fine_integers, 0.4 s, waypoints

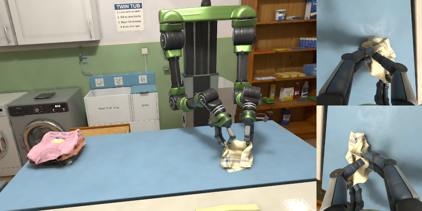R 553 -60 939, 18 6 -98, -82 -54 -18, 0, tips 0 -16 143, 12 -3 145, -12 -2 143. L 554 54 940, 18 -5 -98, 83 -53 18, 0, tips 0 14 143, 12 2 145, -12 1 144. Base. Camera 1482 -430 1458, -95 7 -31, 9 99 -6
55313,-6044,93897,-26350,14359,-1953,0,0,-1618,14309,1152,-300,14489,-1152,-247,14347,55364,5444,93966,26299,14416,2052,0,0,1376,14308,1152,209,14485,-1151,116,14361,0,0,0

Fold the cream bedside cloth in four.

52333,-6040,91397,-26115,14202,-2695,0,0,521,13249,1151,-1985,13469,-1151,-1594,13521,52354,5503,91417,26087,14118,2780,0,0,-790,13182,1151,1984,13431,-1152,1576,13491,-2,7,0
